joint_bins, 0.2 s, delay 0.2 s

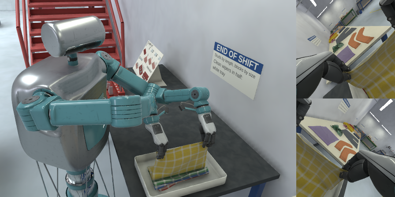R joints 108 1 -114 101 79 -102 154, 436 -52 167, 5 -7 -100, 57 -82 9, 0, tips 16 39 125, 22 50 126, 3 47 125. L joints 59 11 -31 71 52 -77 -26, 610 70 167, 5 -7 -100, -57 82 -8, 0, tips 14 -41 124, 23 -48 125, 4 -47 126. Torso joints 338. Base. Camera 561 -760 834, -22 84 -49, 97 26 2

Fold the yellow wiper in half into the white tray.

122 132 128 127 120 127 126 0 128 128 128 128 128 128 128 128 128 129 124 127 119 127 134 124 1 128 128 128 128 128 128 128 128 128 128 128 128 128
